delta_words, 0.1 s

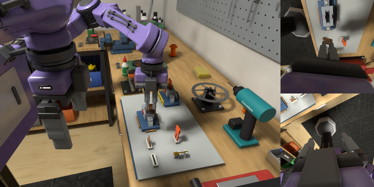R -134 247 275, 0 100 0, -1 0 -100, 94. L 32 372 497, 1 100 -2, 100 -1 -7, 12. Base. Camera 527, 0 55 83, 100 1 0

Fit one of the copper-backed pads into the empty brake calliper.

R right 0 tipaway 0 L left 4 up 2 away 29 tipnear 1 cw 28 tipright 1 close 12 B500500500
